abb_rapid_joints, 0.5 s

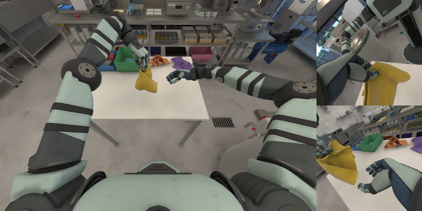R joints 108 41 54 84 0 -34 0, 576 -67 998, -36 85 -38, 93 28 -25, 40, tips 13 13 104, 18 66 106, 3 65 105, -11 66 102. L joints 112 3 43 25 9 -108 -113, 565 74 1082, -9 -11 -99, 58 80 -14, 0, tips 19 -29 105, 19 -43 106, 3 -39 105, -10 -38 103. Torso joints 691. Base. Head 0 56. Camera 127 -1 1412, 56 0 -83, 0 -100 0
T_ROB_R: MoveAbsJ [107.8,40.7,54.2,84.0,-0.4,-33.5,-0.2], vmax, fine, tool0;
T_ROB_R: g_MoveTo 40.0;
T_ROB_R: Set_thumb [12.8,12.9,104.2];
T_ROB_R: Set_index [17.8,65.8,105.5];
T_ROB_R: Set_middle [3.0,65.2,105.3];
T_ROB_R: Set_ring [-10.6,66.1,102.4];
T_ROB_L: MoveAbsJ [112.2,3.0,43.0,25.4,9.4,-107.8,-113.2], vmax, fine, tool0;
T_ROB_L: g_MoveTo 0.0;
T_ROB_L: Set_thumb [18.8,-28.9,105.3];
T_ROB_L: Set_index [19.0,-43.3,105.9];
T_ROB_L: Set_middle [3.2,-38.6,104.9];
T_ROB_L: Set_ring [-10.3,-38.4,102.5];
Set_torso [691.1];
Set_base [0.0,0.0,0.0];
Set_head [0.0,56.0];

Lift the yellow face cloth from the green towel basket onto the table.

T_ROB_R: MoveAbsJ [103.5,36.4,57.3,77.0,1.5,-40.2,9.4], vmax, fine, tool0;
T_ROB_R: g_MoveTo 46.4;
T_ROB_R: Set_thumb [12.8,10.0,104.2];
T_ROB_R: Set_index [17.8,68.7,105.5];
T_ROB_R: Set_middle [3.0,69.2,105.3];
T_ROB_R: Set_ring [-10.6,69.0,102.4];
T_ROB_L: Set_thumb [15.5,-53.3,95.3];
T_ROB_L: Set_index [15.9,-28.2,99.1];
T_ROB_L: Set_middle [3.9,-33.7,102.3];
T_ROB_L: Set_ring [-10.7,-38.8,102.1];
Set_base [0.1,0.0,0.0];
